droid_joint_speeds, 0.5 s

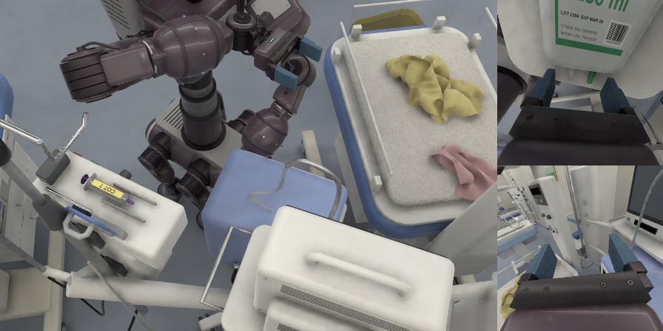R joints 146 76 -108 130 -139 68 -79, 533 -160 730, 100 1 0, 1 -100 0, 87. L joints 86 -8 -110 70 -91 54 -60, 395 -212 26, -1 -1 -100, 38 -93 0, 76. Torso joints 295. Camera 829 -775 1507, -28 39 -88, 80 60 1

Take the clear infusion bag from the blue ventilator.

[0.00, 0.00, 0.00, 0.00, 0.00, 0.00, 0.00, 0.07, -0.04, -0.02, -0.01, -0.04, -0.01, 0.00, -0.02, 0.19, 0.000]
